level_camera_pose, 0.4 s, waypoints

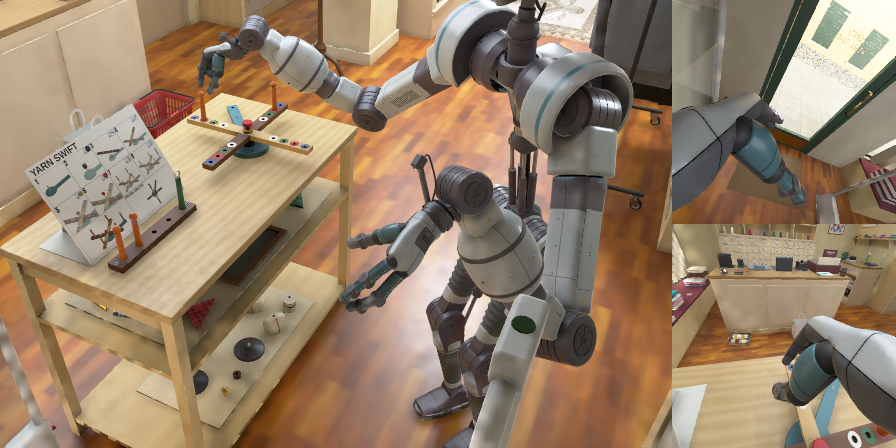R -409 942 1972, -38 89 -26, -60 -2 80, 22, tips 21 28 153, 22 87 155, 8 54 92. L 41 800 911, -82 57 12, 8 -10 99, 119, tips 21 14 152, 30 -130 154, 6 -130 154. Base. Camera 1182, 1 61 80, 100 -1 0
R398735743462589474440498580022t500500500i500500500m500500500 L510700478418557512508490599119t500500500i500500500m500500500 B500500500

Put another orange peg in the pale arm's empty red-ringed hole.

R393736704464589471435498576022
